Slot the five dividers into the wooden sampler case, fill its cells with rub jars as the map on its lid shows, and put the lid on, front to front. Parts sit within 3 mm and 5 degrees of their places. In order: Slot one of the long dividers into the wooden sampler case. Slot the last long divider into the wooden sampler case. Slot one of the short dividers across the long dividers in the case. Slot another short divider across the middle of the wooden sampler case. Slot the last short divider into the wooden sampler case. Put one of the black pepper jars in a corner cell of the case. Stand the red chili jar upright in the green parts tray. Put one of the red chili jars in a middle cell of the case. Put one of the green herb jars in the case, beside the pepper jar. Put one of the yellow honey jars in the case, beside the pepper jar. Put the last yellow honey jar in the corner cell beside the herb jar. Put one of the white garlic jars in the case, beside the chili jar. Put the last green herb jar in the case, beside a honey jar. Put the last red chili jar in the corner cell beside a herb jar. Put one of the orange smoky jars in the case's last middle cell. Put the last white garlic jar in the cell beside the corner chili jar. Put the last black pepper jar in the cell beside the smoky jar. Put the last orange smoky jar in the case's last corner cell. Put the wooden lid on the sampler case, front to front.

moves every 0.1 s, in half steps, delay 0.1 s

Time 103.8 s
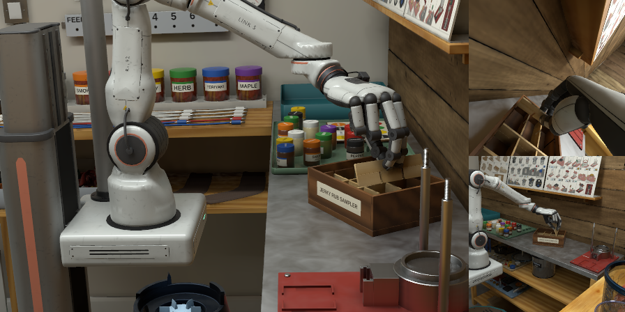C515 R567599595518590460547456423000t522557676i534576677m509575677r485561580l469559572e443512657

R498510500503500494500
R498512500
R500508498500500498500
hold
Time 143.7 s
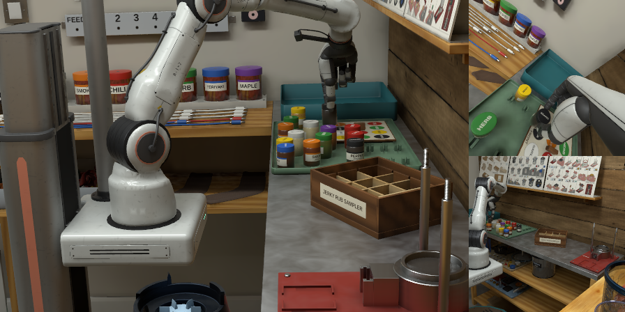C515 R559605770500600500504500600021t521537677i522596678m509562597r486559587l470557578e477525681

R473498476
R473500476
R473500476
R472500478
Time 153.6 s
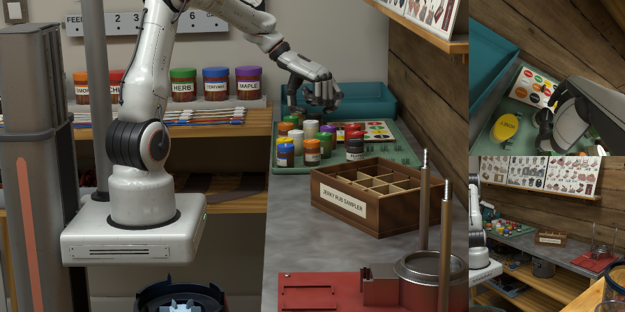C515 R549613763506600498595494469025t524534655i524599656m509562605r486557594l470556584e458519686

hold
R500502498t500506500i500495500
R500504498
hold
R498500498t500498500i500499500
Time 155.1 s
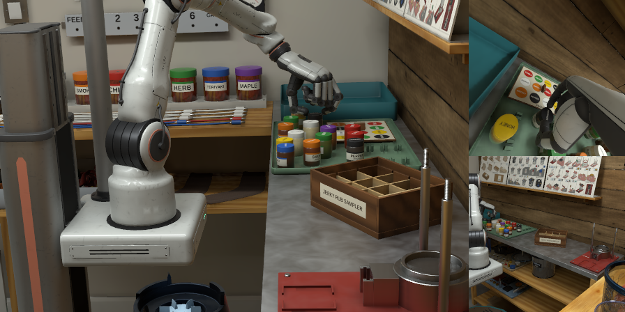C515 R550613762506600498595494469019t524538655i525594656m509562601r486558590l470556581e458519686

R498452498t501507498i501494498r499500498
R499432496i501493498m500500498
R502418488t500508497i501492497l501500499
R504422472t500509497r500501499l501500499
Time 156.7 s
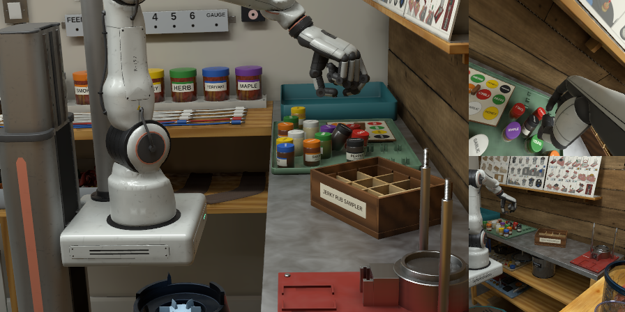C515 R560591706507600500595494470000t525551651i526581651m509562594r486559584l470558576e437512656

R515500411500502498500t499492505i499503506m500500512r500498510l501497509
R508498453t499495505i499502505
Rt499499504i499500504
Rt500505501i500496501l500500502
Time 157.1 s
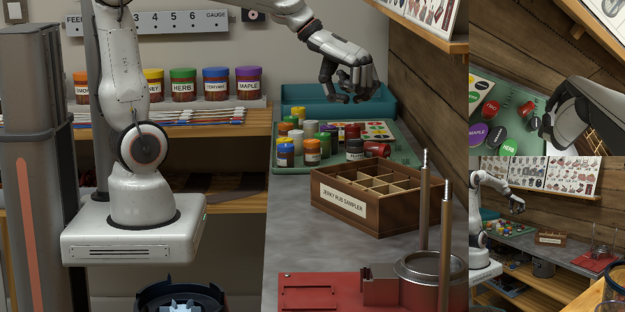C515 R564591688507600501595493469000t525550653i526581656m509562603r486557591l470555583e431513654

R500500498500500500500t500506500i501495500
Rt500497500i500504500
R501508496t500490500i499511500
R501518494t499484500i497516500
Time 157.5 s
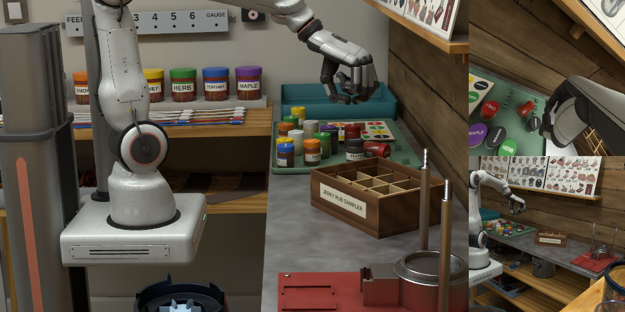C515 R564591688507600500595493469000t525553654i526579657m509562605r486557594l470555585e432513654

R501536490498500502500t499483501i498517500
R502548488496500503500i498511500
R501550490t499494500
R501540494
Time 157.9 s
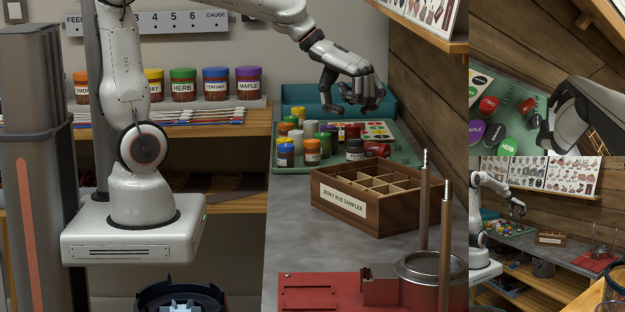C515 R564600686505600498595494469024t524535655i524598657m509562605r486557594l470555585e434512656

R499528496t500500499
R500514498
R498506498
hold
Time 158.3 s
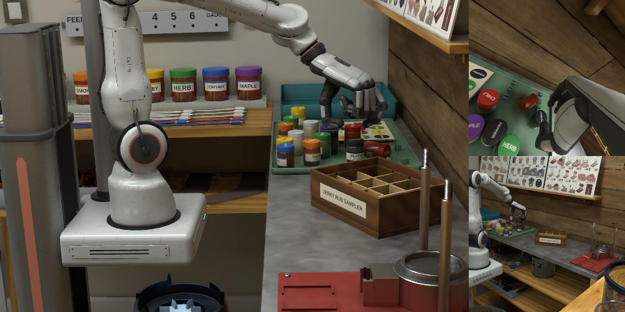C515 R565605686506600498595494469025t523534654i523599657m509562605r486557594l470555585e436512656

hold
hold
hold
R502506498
R506516499
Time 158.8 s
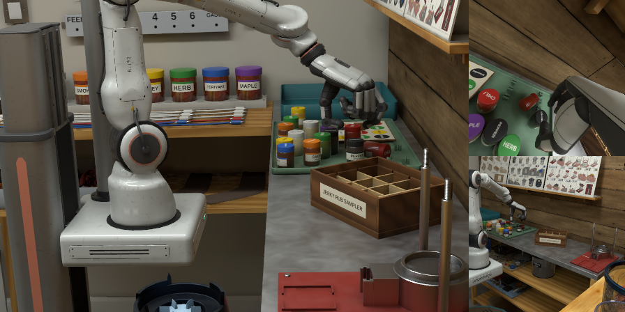C515 R565606686506600498595494469025t523534654i523599657m509562605r486557594l470555585e436512656

R506526499
R504530499
R502524498
R498516498
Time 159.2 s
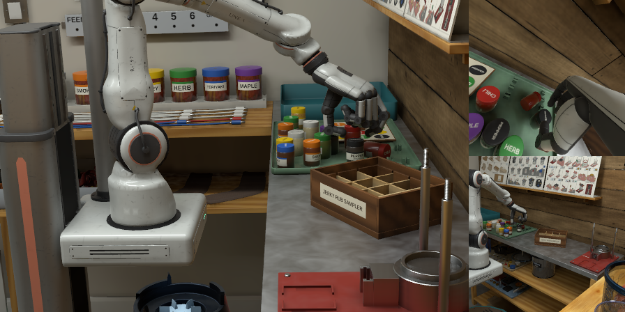C515 R566612686505600498595494469025t523534654i523599657m509562605r486557594l470555585e439512657

hold
hold
R500498500
hold
hold
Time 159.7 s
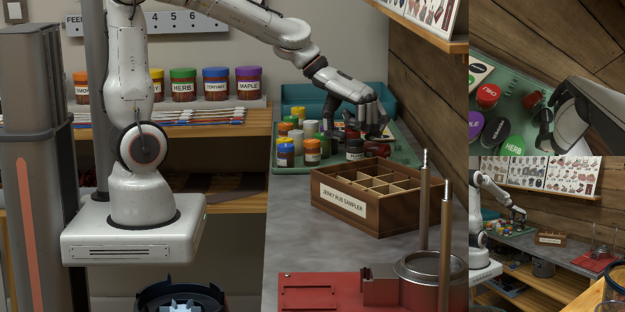C515 R566613686506600498595494469025t523534654i523599657m509562605r486557594l470555585e439512657

hold
R498500498t501506501i501495500
hold
Rt501505500i501495500
R500500498t500498499i500499499
Rt500502498i500496498m500499498r500500499l500500499
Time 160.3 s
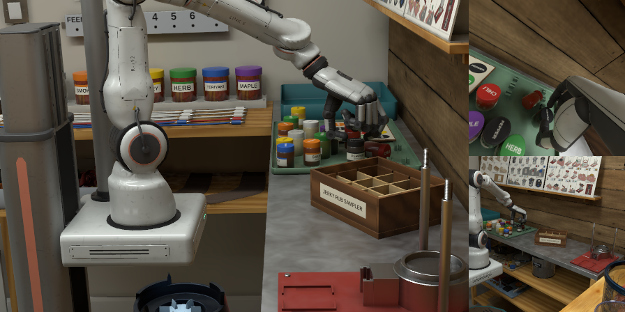C515 R566613686506600498595494469019t524538655i524595657m509562605r486557594l470555585e439512657

Rm500500497r500500497l500501498
R498500500m500500496l500501497
Rt500504499i501495499r500500497
R498498500t500505499m500500497r500501498l501500498
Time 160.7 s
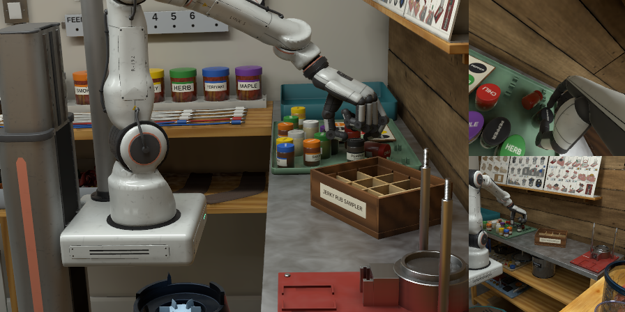C515 R566613686506600498595494469019t524538654i524594656m509562603r486557591l469556583e439512658

Ri501494499r500501498l501500498
R498496498t500507498i501493498m500500498r500501498
R498494498
R500488498t501509497i501492497m500500498r499500498l500501498
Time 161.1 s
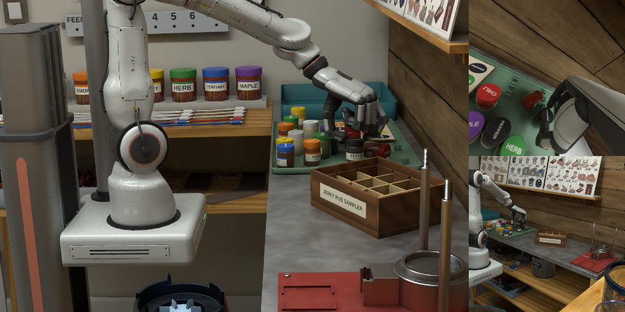C515 R566613686506600498595494469019t524538655i524594657m509562599r486558588l470556580e439512657

R500482500
Rt501510497i501491496m500500498
R498494498
Rt501511497i502489496m500500499r500501499l501500499
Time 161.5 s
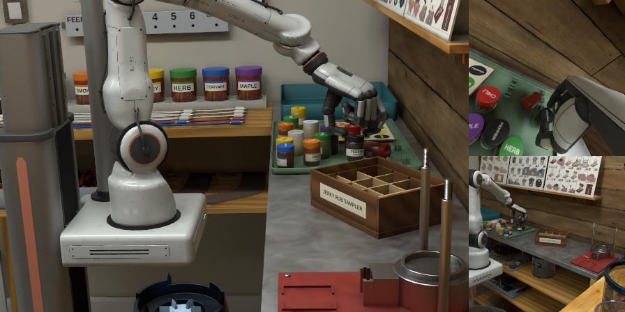C515 R566610686506600498595494469019t524538655i524594657m509562597r485558587l469557579e438512657

hold
Rt501512495i502488495m500500499r500501498
hold
Rt501514495i502487495m500500498l500500499
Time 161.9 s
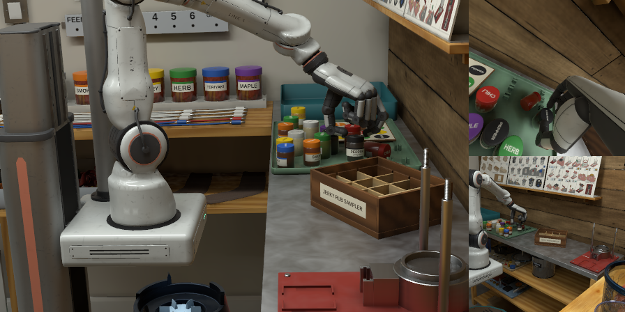C515 R566610686506600498595494469019t524538655i524594657m509562596r486559585l470557578e438512657

hold
Rt501515495i503486494r500501498l500501498
hold
Rt501516494i503485493m500501499
hold
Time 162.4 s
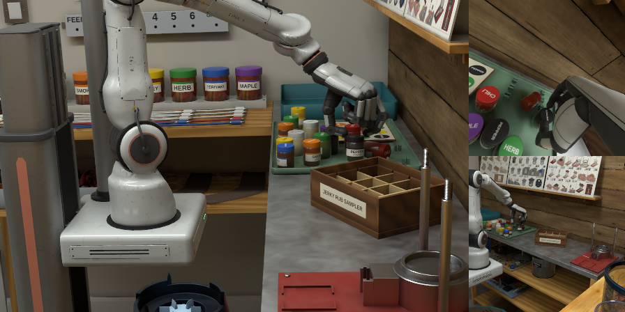C515 R566610686506600498595494469019t524538655i525594657m509562595r486560583l469558576e438512657

Rt501517493i502484492m500501498r500500499l501500499
hold
Rt501518493i502482492m500500498r500501498
hold
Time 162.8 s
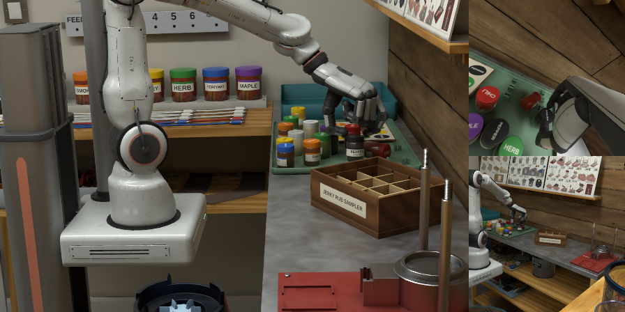C515 R566610686506600498595494469019t524538655i524594657m509563592r486560582l470558575e438512657

Rt501519492i503481491l500501499
hold
Rt502521491i504480490m500500499r499500499
hold
R498496500
R498488500t501522490i504479489m500501498r500501498l500500499
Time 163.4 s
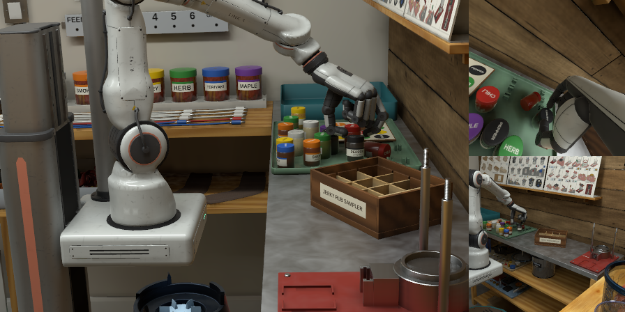C515 R566610686506600498595494469019t525538655i525594657m509563591r485560581l469559574e438512657

R500474500
R500452498
R501432496
R501426480
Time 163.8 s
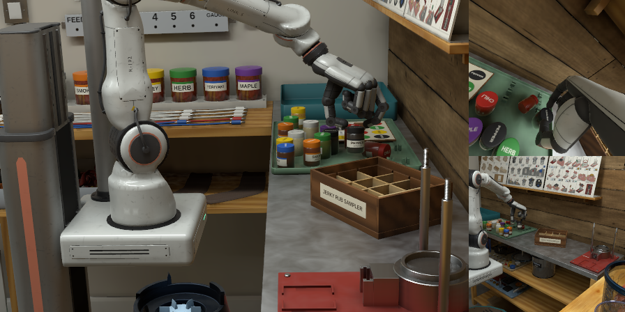C515 R566603686506600498595494469020t524538655i525594657m509564589r486561580l468559573e436512656

R505432458500500500500
R511454429
R516480407500500498500
R517494397
